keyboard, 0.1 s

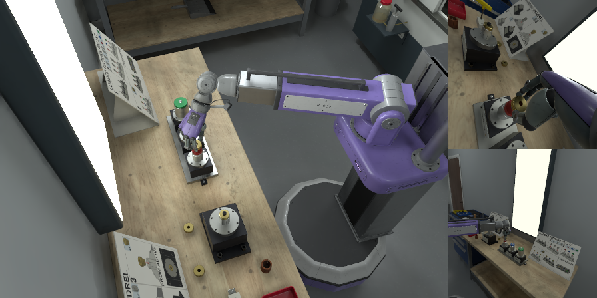R -98 1077 783, 0 100 0, -51 0 -86, 28, tips 15 24 122, 25 67 123, 6 67 123, -8 29 64, -17 31 56. Base. Camera 2092, 0 82 58, 100 0 0

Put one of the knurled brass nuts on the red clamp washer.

> f2 w1 x15 middle 0 1 0
